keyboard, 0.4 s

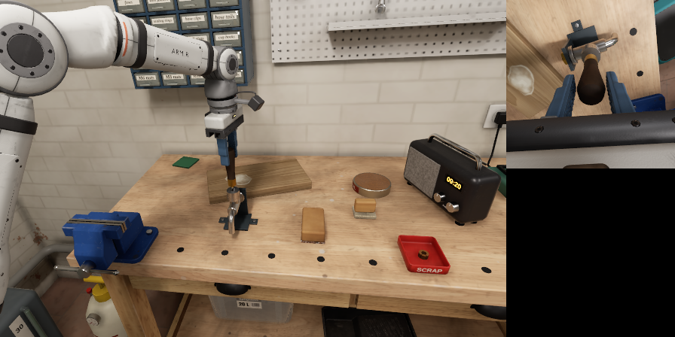R -81 328 670, 0 100 0, -37 0 -93, 36. Camera 550, -3 48 88, 100 6 0

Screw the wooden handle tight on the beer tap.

> q13 x16
